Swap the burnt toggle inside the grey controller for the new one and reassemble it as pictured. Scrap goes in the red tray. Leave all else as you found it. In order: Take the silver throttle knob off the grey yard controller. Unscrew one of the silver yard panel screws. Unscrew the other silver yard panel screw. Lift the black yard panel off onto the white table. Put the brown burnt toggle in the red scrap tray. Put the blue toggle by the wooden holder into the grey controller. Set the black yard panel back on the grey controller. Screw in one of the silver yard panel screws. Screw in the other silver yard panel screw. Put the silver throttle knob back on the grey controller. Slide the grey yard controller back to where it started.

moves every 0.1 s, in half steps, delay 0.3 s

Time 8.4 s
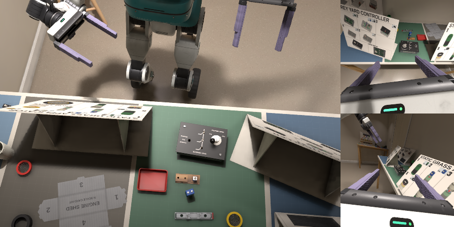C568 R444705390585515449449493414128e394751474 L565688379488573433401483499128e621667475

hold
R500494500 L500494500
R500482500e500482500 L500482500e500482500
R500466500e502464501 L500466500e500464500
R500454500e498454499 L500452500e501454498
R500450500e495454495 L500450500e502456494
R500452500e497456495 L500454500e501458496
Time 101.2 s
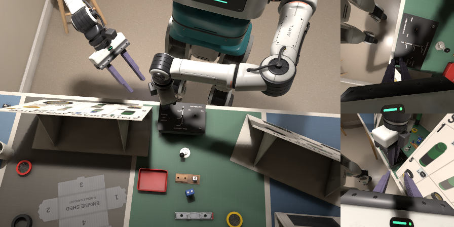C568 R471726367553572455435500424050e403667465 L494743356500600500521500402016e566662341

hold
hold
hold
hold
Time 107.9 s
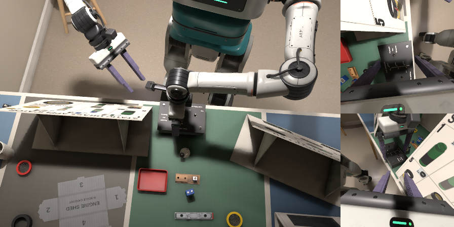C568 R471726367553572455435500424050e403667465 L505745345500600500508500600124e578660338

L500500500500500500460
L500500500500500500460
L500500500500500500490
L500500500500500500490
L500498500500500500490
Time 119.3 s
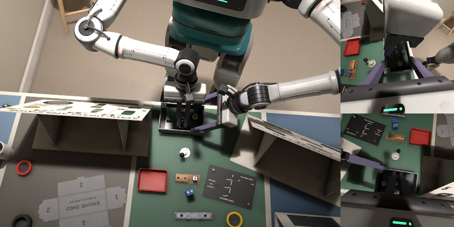C568 R510741336497593462400500507012e441680386 L520743344436576505508500600089e631658346

hold
R499504496
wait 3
L506522499
L502508500
L502494502
R500496498 L503478509499500494500
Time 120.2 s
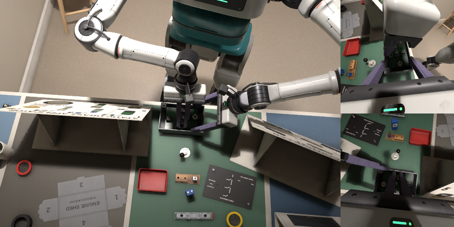C568 R509742336497593462400500507012e441680386 L520743344436576505508500600089e631658346

R500478498 L513462518498498489500
R498462489500502500500 L532456529499494484500
R493466456500512498500 L551456535498492475500
R486478423502522498500 L568458533499492471500e519446523
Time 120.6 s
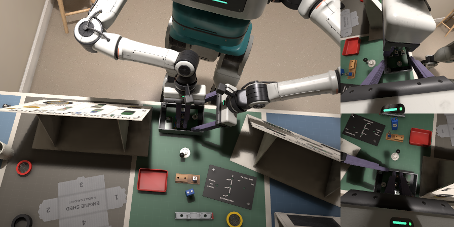C568 R509741335497593463400500507012e441680386 L521741345439579506508499600090e630656345

R483488406502524500500 L573462522500494476500
R482492402500524500500 L571468512501496480500
R478496399498526500500 L556476505500498486500
R469500402496528501500 L536484502500500490500
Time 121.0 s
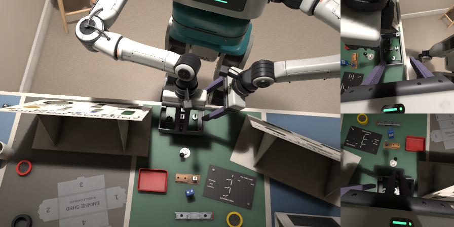C568 R508735326495593464401500516012e444676383 L531731351452588501503500600090e634646349

R454508409496528501500 L518494501
R440516419496526501500
R430526432496524501500
R434536447496522501500
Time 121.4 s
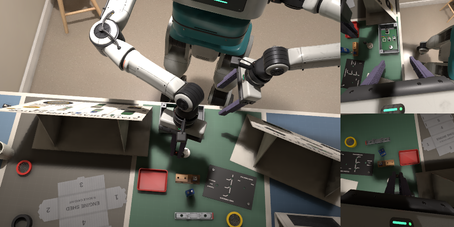C568 R504734308489594467405500533012e456674378 L542726353461592500501500600090e641643355

R456546469496514501500
R484552487
R496546497
R498534500
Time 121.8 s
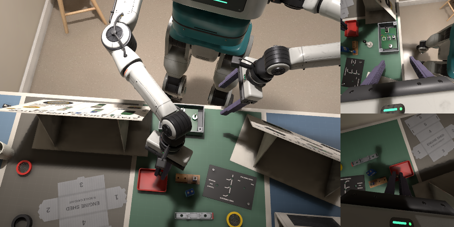C568 R491738292482593469414500550012e464675376 L544726353463593500501500600090e641643356

R500530500
R502526500500500500510
R502516500 L500500500
R500506500
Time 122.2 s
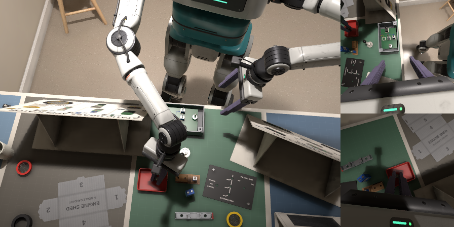C568 R487748289480593468416500554012e466679376 L544726353463593500501500600090e641643356

hold
hold
hold
hold
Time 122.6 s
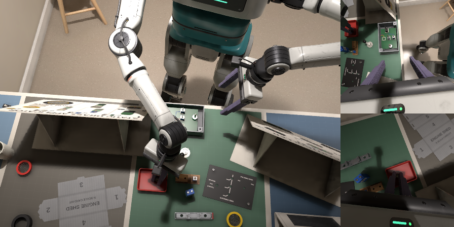C568 R488752289480593468416500554020e467681376 L544726353463593500501500600090e641643356

hold
hold
hold
R500498502
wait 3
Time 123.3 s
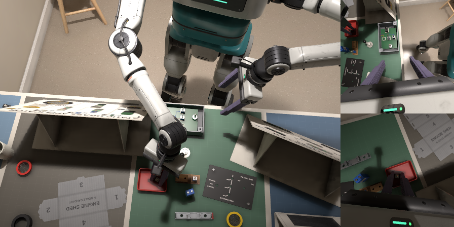C568 R488752289480593468416500554022e467681376 L544726353463593500501500600090e641643356

R500478500
R502456500500498500500
R510438504502492500500
R523436508502482498500
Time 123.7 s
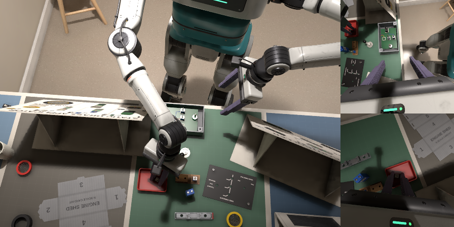C568 R488751289480593468416500554022e466681376 L544726353463593500501500600090e641643356

R552456517502474498500
R579482527502466498500
R594494531500462500500
R594496531500464500500
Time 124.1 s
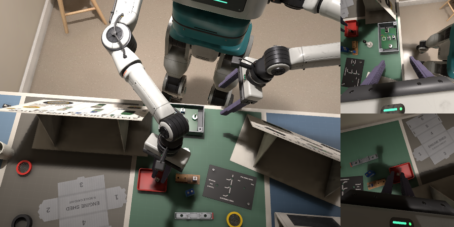C568 R491738290483593467411500546022e463675376 L544726353463593500501500600090e641643356

R584496530500468500500
R571496524500472500500
R552498517500480500500
R535498512500486500500
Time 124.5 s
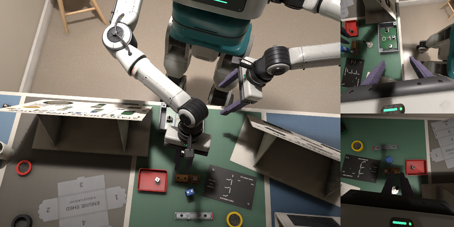C568 R509737296492593464403500523022e464675376 L544726353463593500501500600090e641643356

R517498507
hold
hold
hold
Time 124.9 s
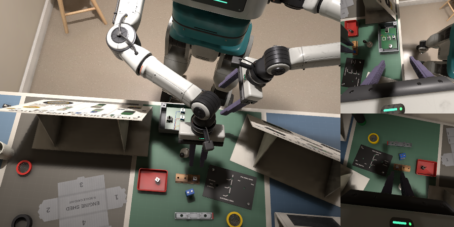C568 R521736301497593463400500506022e466675375 L544726353463593500501500600090e641643356

hold
R499510482
R496518465
R495526455
R496528453498502500500
R498530465
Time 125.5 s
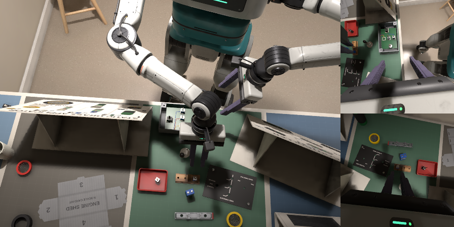C568 R521737299498593463400500506022e468675375 L544726353463593500501500600090e641643356

R499530482
R499532492
R500534498
R500530500
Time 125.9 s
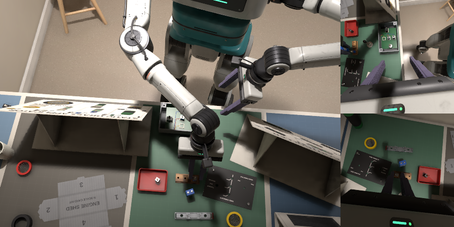C568 R520743290497593463400500507022e476677375 L544726353463593500501500600090e641643356

R502526500
R500516500
hold
hold
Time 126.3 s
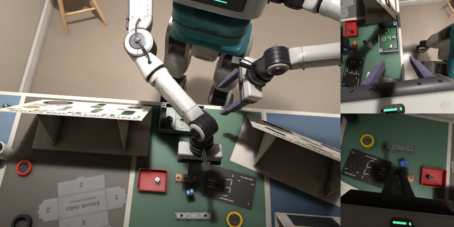C568 R520750289497593462400500507022e478680375 L544726353463593500501500600090e641643356

R500498500500500500478
hold
hold
R500500500
hold
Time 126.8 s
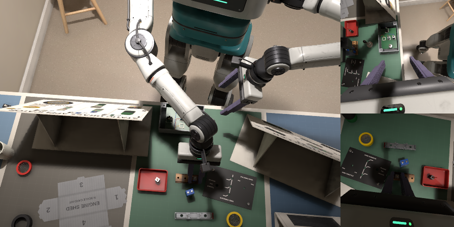C568 R520752289497593462400500507022e478681375 L544726353463593500501500600090e641643356

hold
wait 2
R500484500
R500464500
R500452500
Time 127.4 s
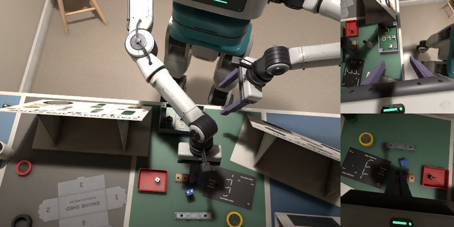C568 R520752289497593462400500507012e478681375 L544726353463593500501500600090e641643356

R500450502
R498436512
R493430529
R486452559
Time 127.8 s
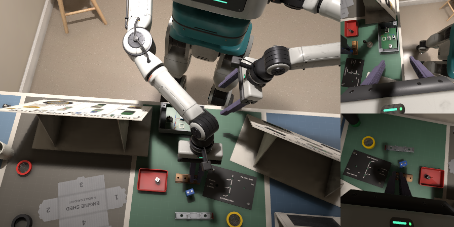C568 R520746289497593462400500507012e477678375 L544726353463593500501500600090e641643356

R480482586
R478498600
R477502602
R477504602
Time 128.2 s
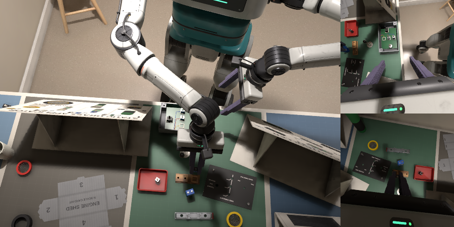C568 R519733294497592462400500507012e467672375 L544726353462593500501500600090e641643356

R477504602
R480504598
R482508588
R486524559
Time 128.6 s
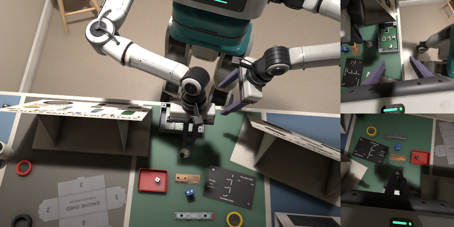C568 R514731318497592461400500507012e450674380 L544726353462593500501500600090e642643356

R494538527502502500500
R499542508
R502536502
R502520500
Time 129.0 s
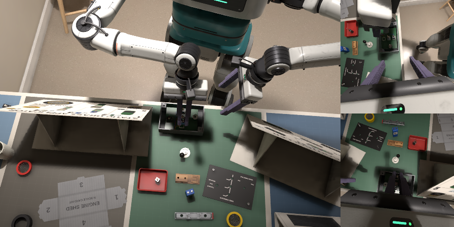C568 R510733335497592461400500507012e440676385 L544726353462593500501500600090e641643356

hold
hold
hold
hold
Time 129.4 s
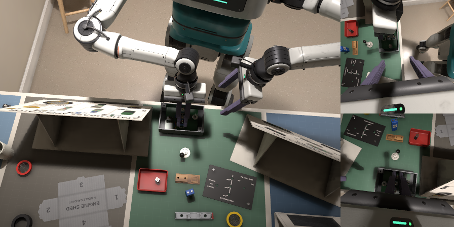C568 R510740336497593462400500508012e440680386 L544726353463593500501500600090e641643356

R500512502
R500524502
R500526500
R500520500
R500516500
R500514500
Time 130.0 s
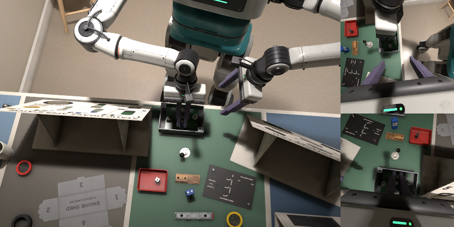C568 R509743337497593462400500508012e440681386 L544726353463593500501500600090e641643356

R500508500
hold
hold
R500508500
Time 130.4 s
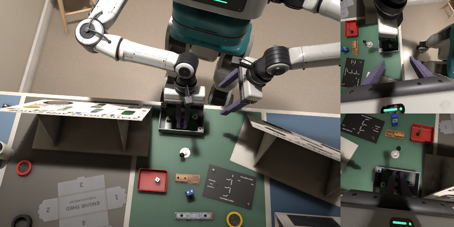C568 R510747337497593462400500508012e441683387 L544726353463593500501500600090e641643356

R500516502
R500524502
R499530504
R499530504
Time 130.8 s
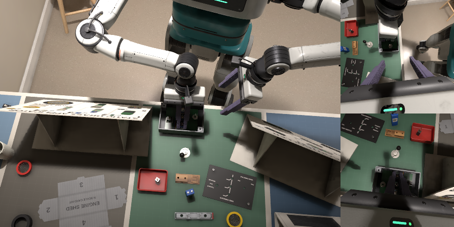C568 R510747337497592462400500508012e441683387 L544726353463593500501500600090e641643356

hold
R500524502
R500516500
R500510500
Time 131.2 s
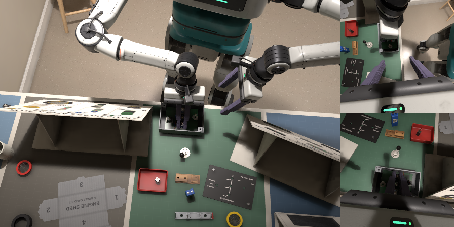C568 R510748337497592460400500508012e441684387 L544726354463593500501500600090e641643356

R500504498
R500500498
R500498498
R500496498
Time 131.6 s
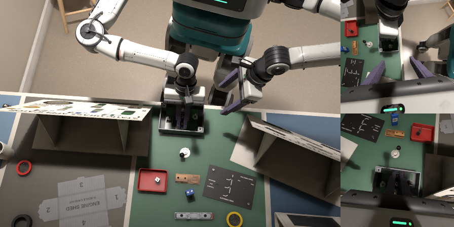C568 R510748337497592462400500508012e441684387 L544726353463593500501500600090e641643356

hold
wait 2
R500502500
R500504500502500500510
hold
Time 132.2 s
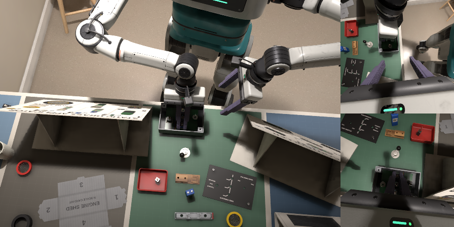C568 R510747336497592462400500508012e441683387 L544726353463593500501500600090e641643356

R500504502
hold
hold
hold
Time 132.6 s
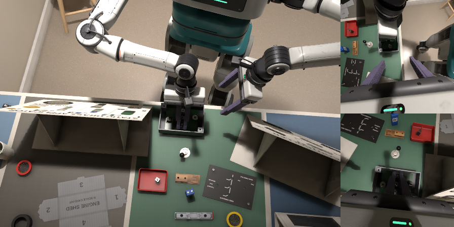C568 R510748336497593462400500508012e441683387 L544726353463593500501500600090e641643356

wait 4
R500496500
R500478500
R498456502498498500528 L496500497500500500538
R490442513498492498500 L482504487499502494500
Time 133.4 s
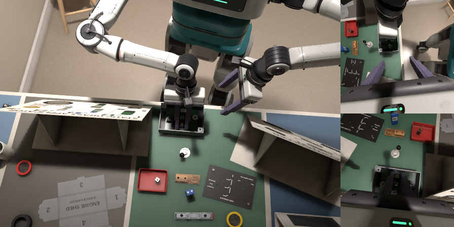C568 R509748336497593463400500508022e441684387 L544726353463593500501500600090e641643356

R482438525499484496500 L464508472498506488500
R467454543497470493500 L444512457499510480500e395468448
R456474560493458491500 L432516442498512475500e371472449
R449482567490454488500 L432516430498512473500e367486458
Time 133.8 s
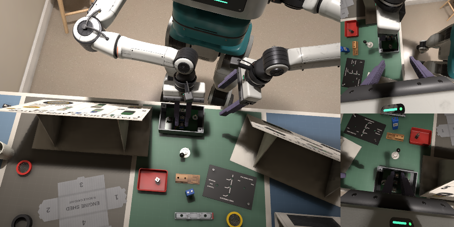C568 R509740338499592462400501505022e438680387 L542726352464593500501500600096e638642354

R447484566487454490500 L442514420498512475500
R442486559485454492500 L462512407497510481500
R437488553483454491500 L482510398496506485500
R432488544481456491500 L495510392494504487500
